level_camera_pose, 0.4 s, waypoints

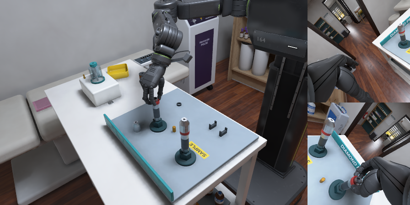R -37 406 589, -3 100 2, -65 -1 -76, 20, tips 13 23 104, 21 54 105, 5 56 105, -8 36 47, -18 35 43. L 294 296 305, 0 100 0, 82 0 57, 81, tips 13 10 103, 18 -89 104, 3 -89 105, -11 -90 102, -24 -88 86. Base. Camera 540, -6 58 82, 99 10 0
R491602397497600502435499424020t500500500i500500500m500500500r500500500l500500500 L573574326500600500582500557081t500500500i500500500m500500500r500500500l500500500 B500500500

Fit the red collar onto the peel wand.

R491601397497600502435499424020t500499500i500501500m500501500r500499501
